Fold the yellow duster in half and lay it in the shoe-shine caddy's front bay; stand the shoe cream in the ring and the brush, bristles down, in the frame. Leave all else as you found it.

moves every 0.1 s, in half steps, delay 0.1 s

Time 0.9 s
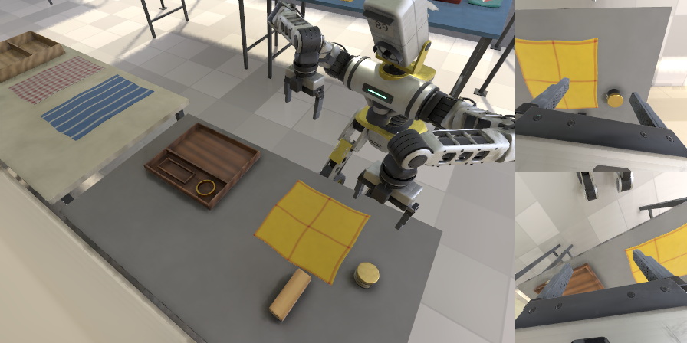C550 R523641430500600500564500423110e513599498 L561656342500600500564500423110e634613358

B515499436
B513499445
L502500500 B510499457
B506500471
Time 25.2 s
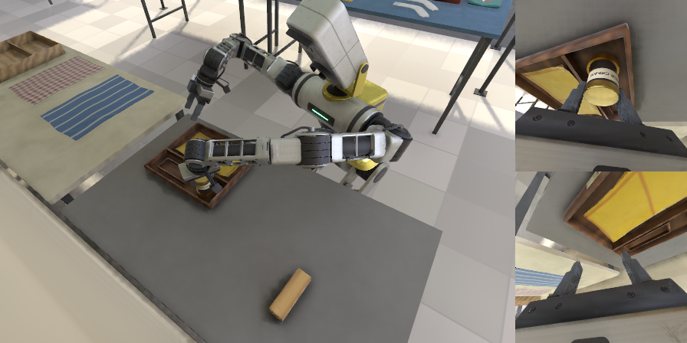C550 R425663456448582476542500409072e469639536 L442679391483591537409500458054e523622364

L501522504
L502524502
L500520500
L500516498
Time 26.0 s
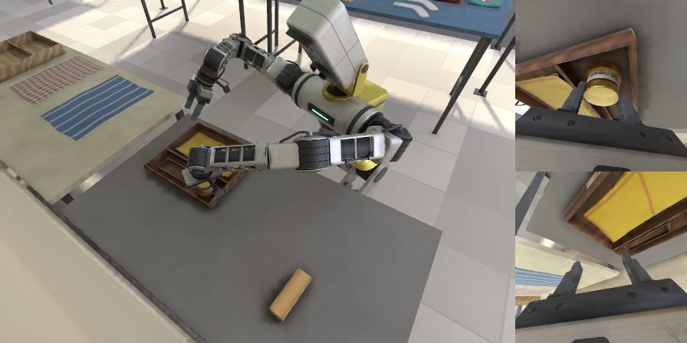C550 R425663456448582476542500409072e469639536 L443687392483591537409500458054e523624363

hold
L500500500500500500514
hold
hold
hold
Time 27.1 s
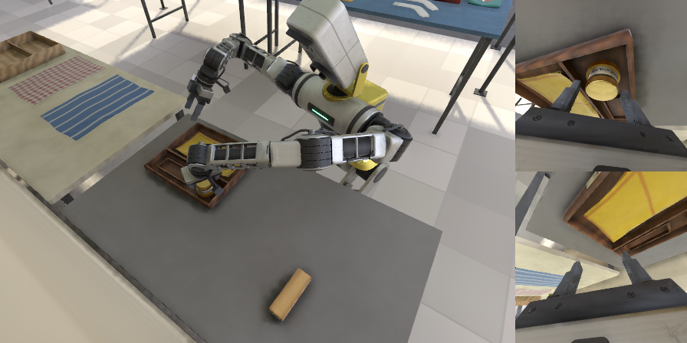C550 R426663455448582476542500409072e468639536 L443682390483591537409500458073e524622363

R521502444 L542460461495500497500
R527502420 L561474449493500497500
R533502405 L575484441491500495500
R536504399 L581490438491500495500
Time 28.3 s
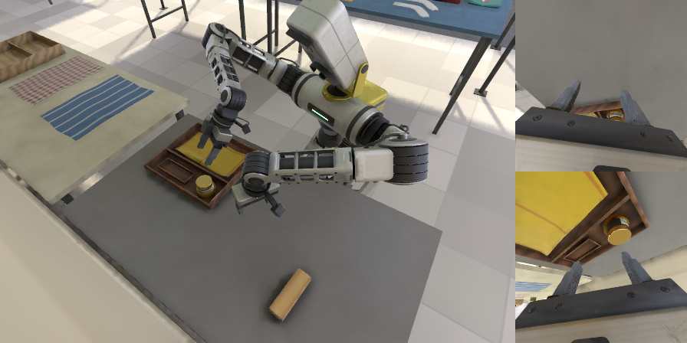C550 R446665400448582477541501409072e457608482 L488669354491598519409500457073e564605337

R536502399 L583492436489500494500e574520472
R536504399 L581490436489500494500e575524475
R536504401 L581490436491500493500e574524480
R534502401498498500500 L583490436491500493500e572532480
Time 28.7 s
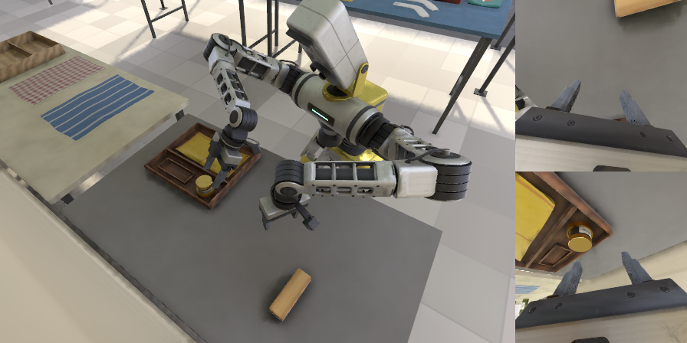C550 R454666378448582477541501409072e462607458 L506667340494599511409499458073e582610330

R534502401 L583492438489500494500e571532486
R533502403 L579492438489500496500
R530502412 L572492444491500495500
R522502434 L554494457493500495500
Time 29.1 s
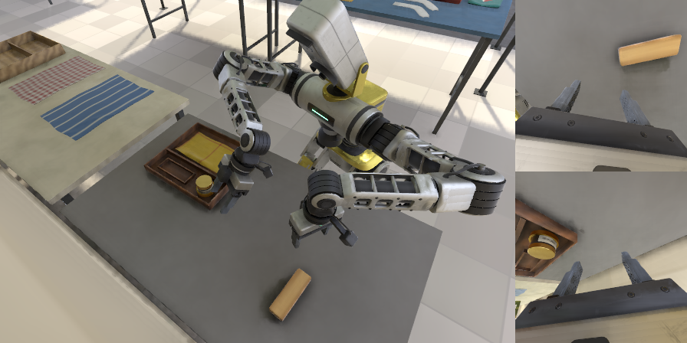C550 R462667356448582476542500409072e472612438 L524665327497600504409499458073e598616327

R513500457 L534496472495500497500
R503498479 L516498487
R501500494 L506500497
R498500500 L500500500500500498500
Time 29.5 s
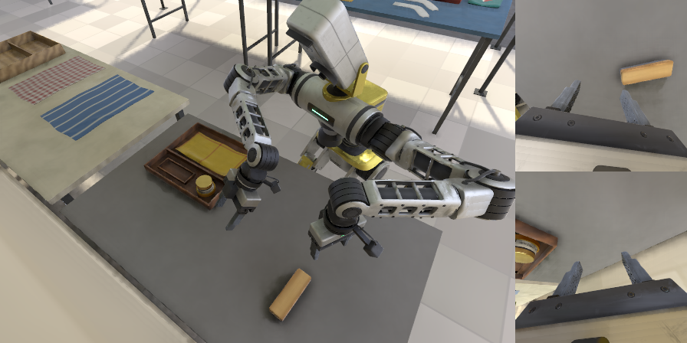C550 R466667346448582476542500409072e479616429 L533665320499600500409499458073e604620327

hold
hold
hold
B500500504
B502500514
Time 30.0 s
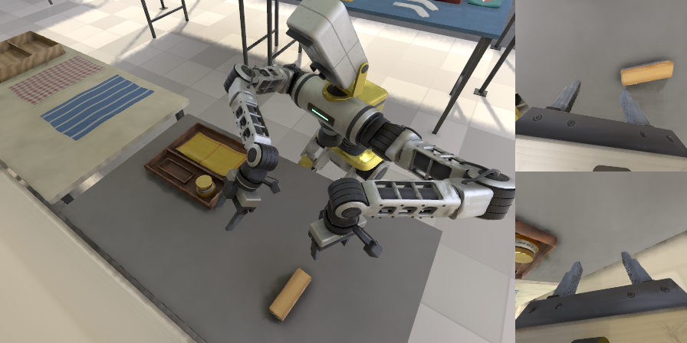C550 R465667346448582476542500409072e479616429 L533665320500600500409500458073e604619327

B504500530
R502500498 L502500500 B506500545
B507500556
L502500500 B508501564
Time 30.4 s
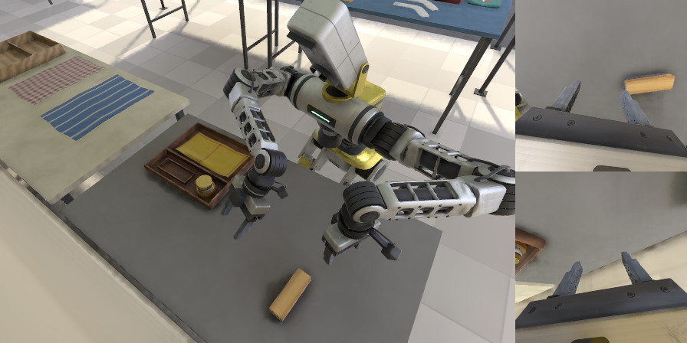C550 R473667337450582471549500413072e479616421 L542665317500600500413500451073e612619330

R502502500 B509501569
B509501570
B509500566
B508500559
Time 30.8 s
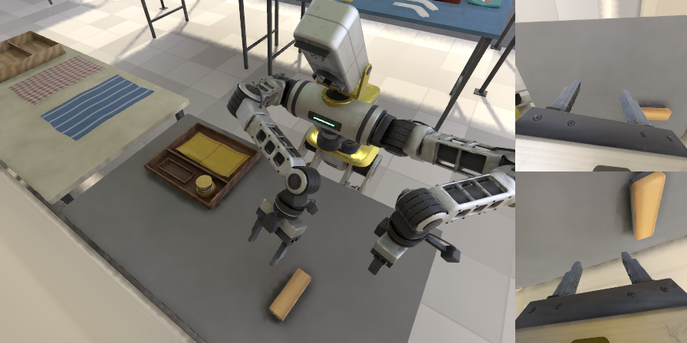C550 R495667318457582462566500425072e484616402 L566665313500600500425500434073e633620340

B506500548
B504500535
R498498500 B503500519
L498500500
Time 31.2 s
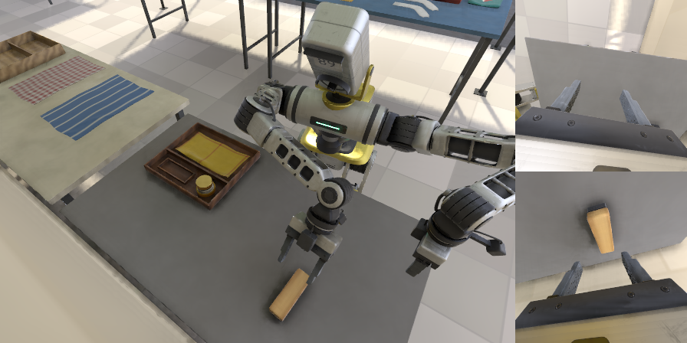C550 R512667307463582456577500436072e489616389 L584665313500600500436500423073e646620350

R496500501 L496500499
hold
hold
hold
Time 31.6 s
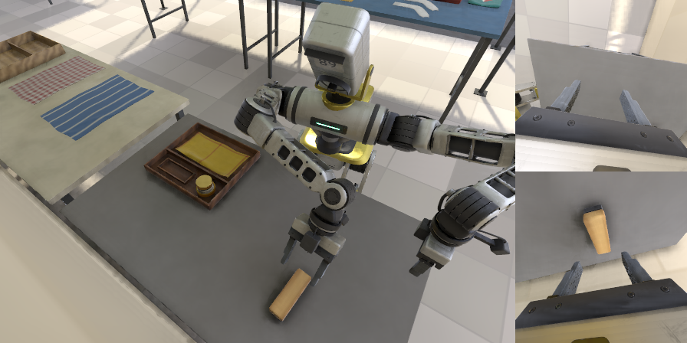C550 R513667307464582456577500436072e489616388 L585664313500600500436500423073e646619350

R497512496
R494526491
R490544486
R487556480
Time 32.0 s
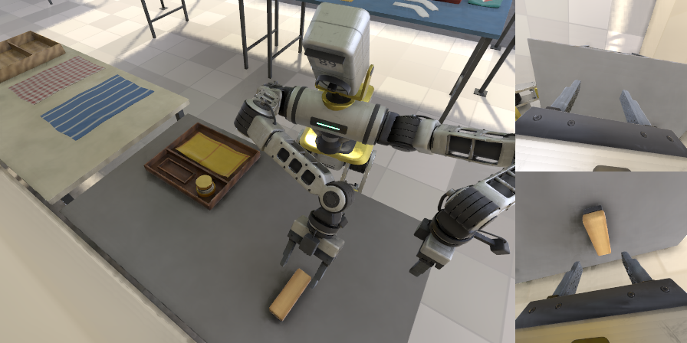C550 R512670306463582456577500436072e489617387 L585664313500600500436500423073e646619350

R486560478
R487556482
R488546486500500500500
R490536489
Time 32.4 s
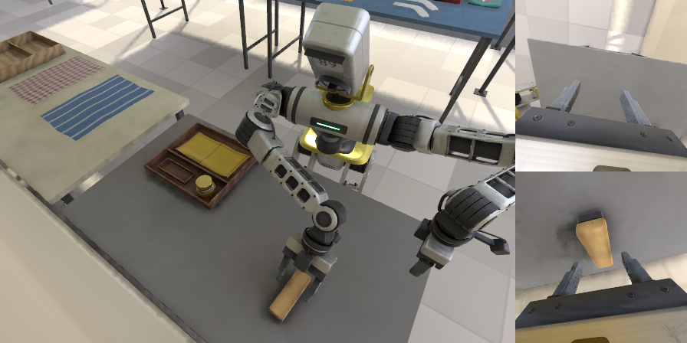C550 R509682302464582456577500436072e489625384 L585665313500600500436500423073e646619350

R494524491
R497516494
R498508498
hold
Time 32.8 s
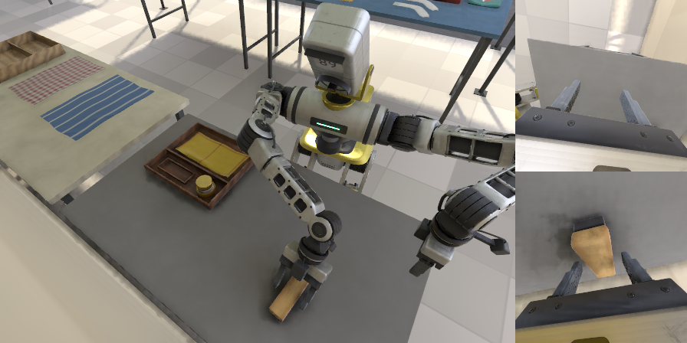C550 R508688300463582456577500436072e489629383 L585665313500600500436500423073e646619350

hold
hold
R500498500500500500460
R500500500500500500460
R500500500500500500460
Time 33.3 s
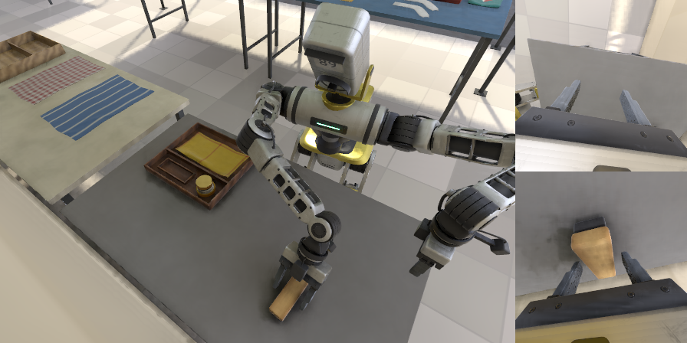C550 R508689300463582456577500436071e489629383 L585665313500600500436500423073e646619350

R500500500500500500460
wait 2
R498494502
R495484505
R488464512
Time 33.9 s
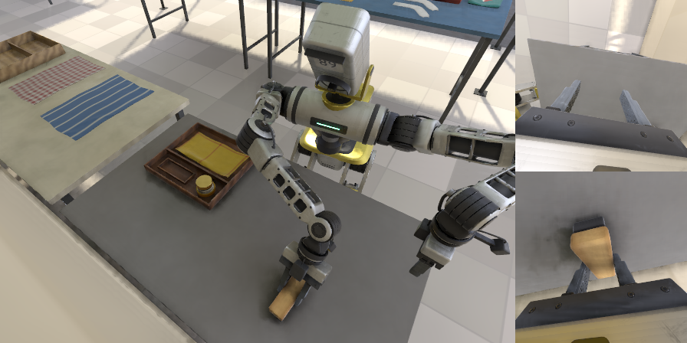C550 R508688300464582456577500436042e489628383 L585665313500600500436500423073e646619350

R481444519
R474436529500504500500
R468440538502506500500
R456454550502514500500
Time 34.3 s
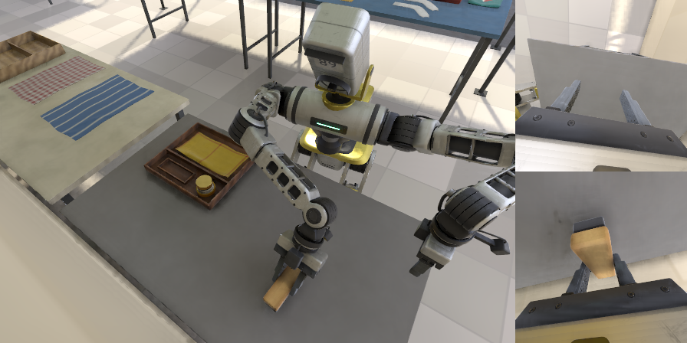C550 R504678304463582456577500436042e484621387 L585665313500600500436500423073e646619350

R443472562500524500500
R433486574500530500500
R426496581500534500500
R425500585502536500500
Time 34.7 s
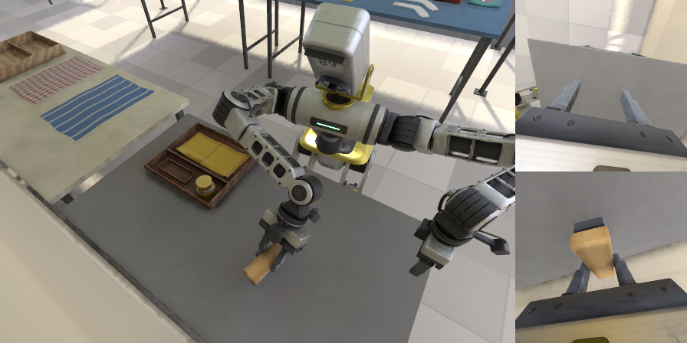C550 R492671317457582462566500425042e473613395 L585665313500600500436500423073e646619350

R425502585502536500500e453476548
R425500585502538500500
R425500585500538502500
R423502586500536502500
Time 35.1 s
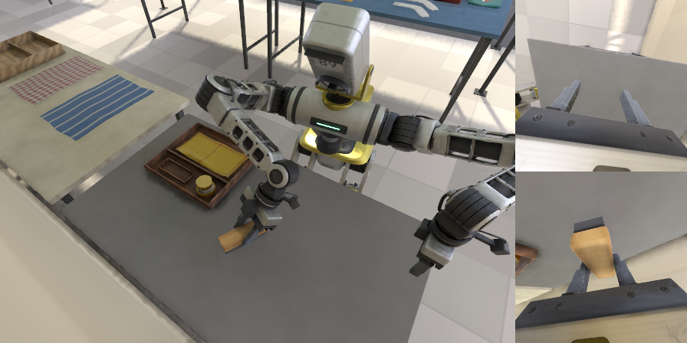C550 R476670335449582475544500410042e462608405 L585665313500600500436500423073e646619350

R425502587502536500500
R425500587502538500500
R427500585500538500500
R427502585500536500500e462500565
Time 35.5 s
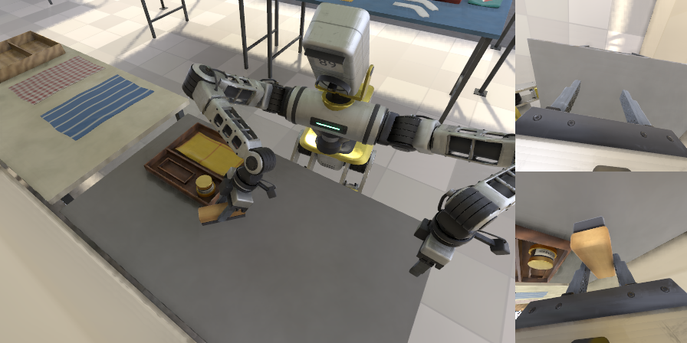C550 R460670354444582490518500402042e451607418 L585665313500600500436500423073e646619350

R427500587502536500500e466502566
R427500587502536500500e466508566
R427500585500536500500
R429500585500536502500
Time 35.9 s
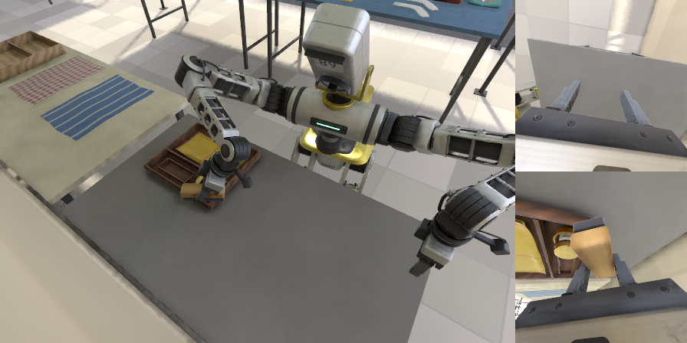C550 R444671373443582505491500400042e443608433 L585664313500600500436500423073e646619350

R431500586502536502500
R429498587502536500500
R429498585500536500500e481526572
R434504580500534502500
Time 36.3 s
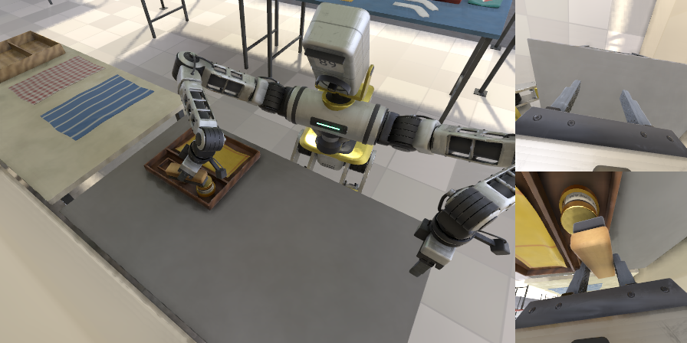C550 R428671392447582520465500406042e436614449 L585665313500600500436500423073e646619350

R441510571500530502500
R451522557502522500500
R466534540502512500500e489540530
R480536524e489540520
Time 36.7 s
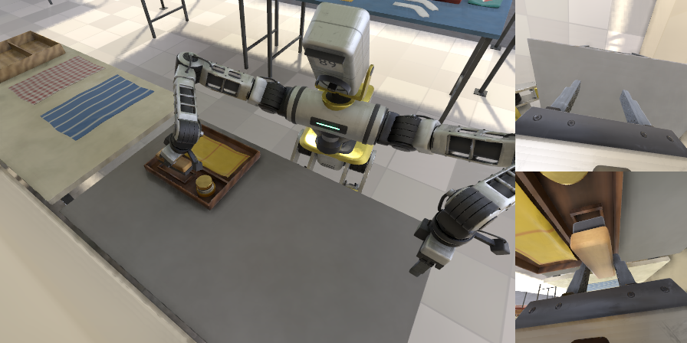C550 R415673407453582531445500416042e433621461 L585664313500600500436500423073e646619350

R490528512500502502500e492530511
R495516505
hold
R500500500
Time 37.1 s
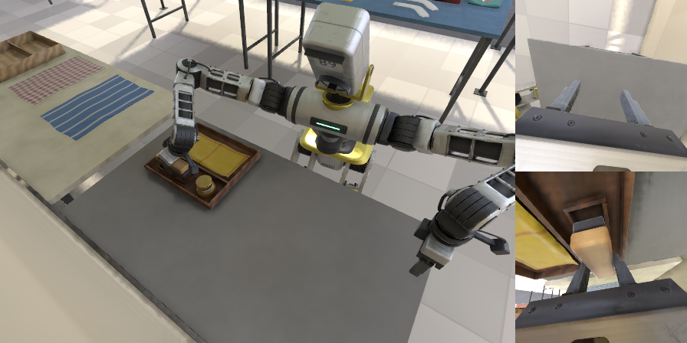C550 R412679411453582533443500418042e432628464 L585665313500600500436500423073e646619350

hold
hold
R502504502
R502512502500502500500
R502518502500504500500
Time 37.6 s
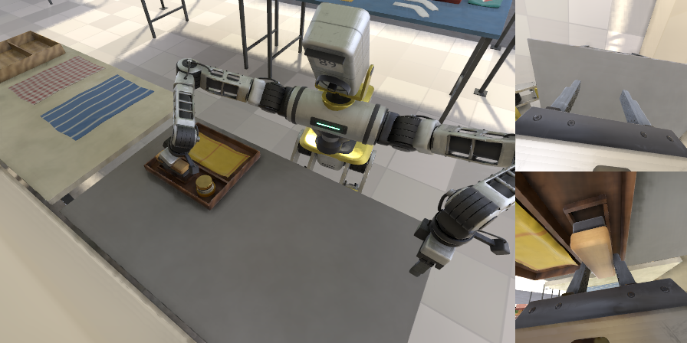C550 R412680411453582533443500418042e432628464 L585665313500600500436500423073e646619350

R502520502e496514499
R502520502e496518501
R500520502e496516503
R500516500
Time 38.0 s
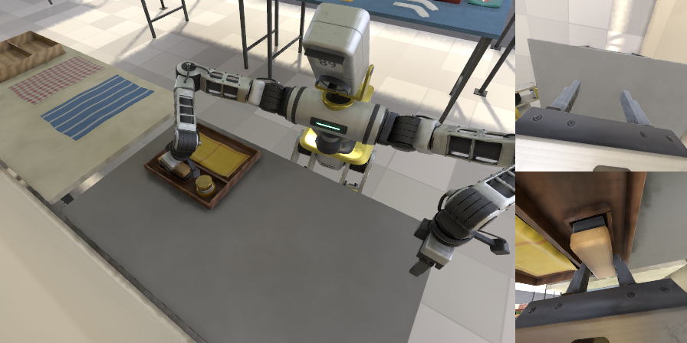C550 R413685412453582534442500419042e431630464 L585665313500600500436500423073e646619350

R500510500
hold
R500502500
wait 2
R500502500500500500514
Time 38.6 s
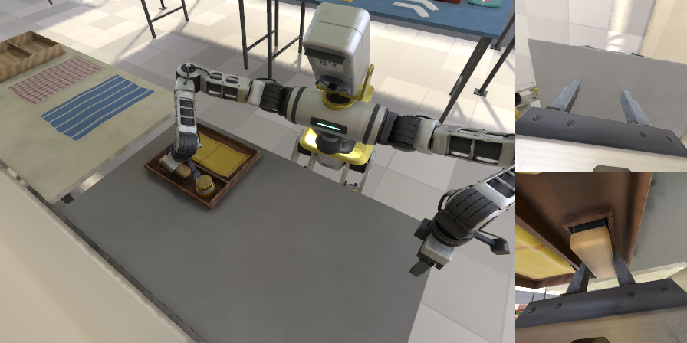C550 R413686412453582534442500419042e431632464 L585665313500600500436500423073e646619350

hold
hold
hold
R502494498
R505486495
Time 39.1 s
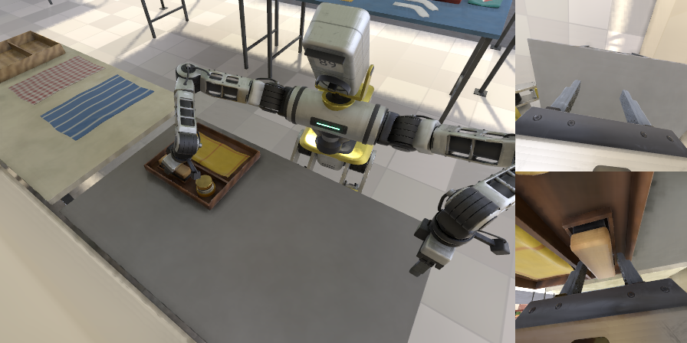C550 R413687412453582534442500419056e431632464 L585665313500600500436500423073e646619350

R511470492500500500504
R514454490
R519446493497500496500
R522444500494502491500
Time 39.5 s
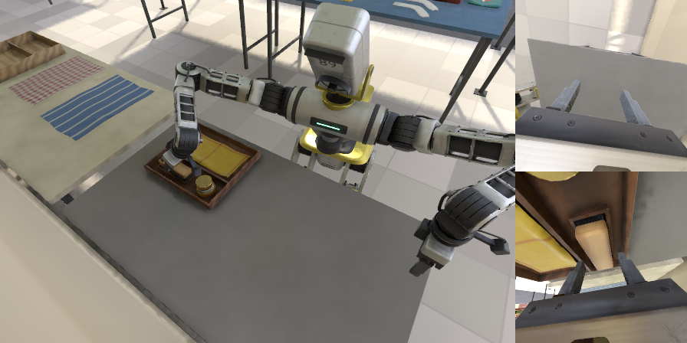C550 R415679410454582533442500419060e431629463 L585665313500600500436500423073e646619350

R522448513490500486500
R524454522484500478500e505510546
R525458528482500475500e511504553
R523458531482500475500e514498550
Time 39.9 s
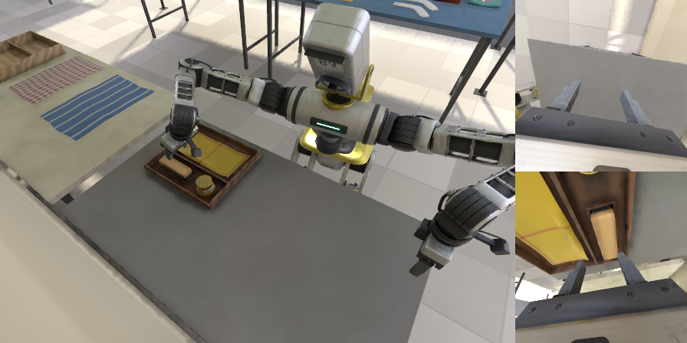C550 R420668413465590525441500419060e432629469 L585665313500600500436500423073e646619350

R521466527486500478500e513500542
R515478518491502485500e508500527
R508488509494502491500e505500515
R503494504
